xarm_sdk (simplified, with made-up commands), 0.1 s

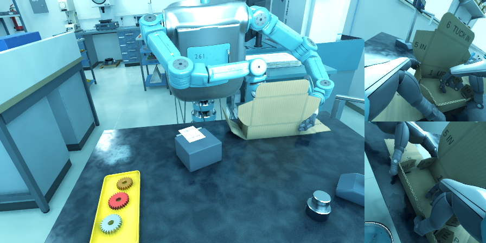R 389 151 21, -30 -9 -95, 90 32 -31, 39, tips 15 8 116, 15 82 118, 6 43 75. L 433 248 41, -9 -91 -41, -100 10 0, 96, tips 15 25 116, 20 -125 112, 4 -120 117. Base. Camera 1129 -250 477, -87 9 -48, 15 99 -8
right.set_servo_cartesian([389.2, 151.5, 20.8, -161.9, -0.8, 109.2])
right.set_gripper_position(349)
right.move_thumb(15.2, 8.4, 115.5)
right.move_index(15.0, 82.3, 117.9)
right.move_middle(6.1, 43.4, 74.7)
left.set_servo_cartesian([432.7, 247.6, 40.5, -179.6, -66.0, -96.0])
left.set_gripper_position(850)
left.move_thumb(15.5, 25.4, 115.7)
left.move_index(20.4, -125.4, 111.9)
left.move_middle(4.1, -120.3, 117.0)
base.move(0.0, 0.0, 0.0)

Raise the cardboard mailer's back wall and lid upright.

right.set_servo_cartesian([385.5, 145.4, 5.7, -159.1, 0.1, 109.1])
right.set_gripper_position(376)
right.move_thumb(13.2, 12.4, 115.5)
right.move_index(14.0, 94.7, 120.6)
right.move_middle(6.1, 43.4, 74.8)
left.set_servo_cartesian([435.8, 247.5, 39.5, -179.6, -66.0, -96.0])
left.move_thumb(15.5, 13.4, 120.7)
left.move_index(20.4, -111.5, 117.9)
left.move_middle(4.1, -113.3, 119.0)
base.move(0.0, -0.1, 0.0)
